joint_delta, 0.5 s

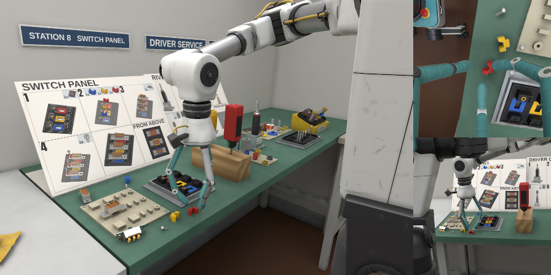R joints 92 45 -112 121 -101 73 -76, 362 -132 43, 0 -2 -100, 89 -45 1, 34, tips 0 -23 199, 20 12 200, -20 11 199. Torso joints 376. Camera 32 340 377, 52 -80 -30, -83 -55 4

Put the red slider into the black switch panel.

R492509498503489484485501t500500500i500500500m500500500
